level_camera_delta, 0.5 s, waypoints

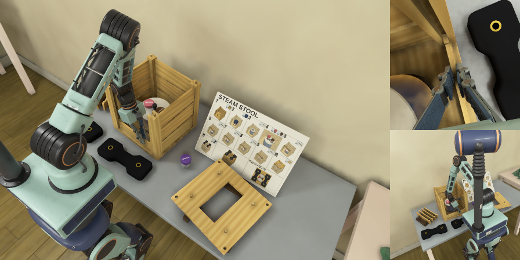R -174 1052 789, 26 94 -22, -64 -1 -77, 8. Base. Camera 1116, 5 78 63, 100 -6 0

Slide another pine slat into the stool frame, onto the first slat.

R500500500500500500515 B500500500
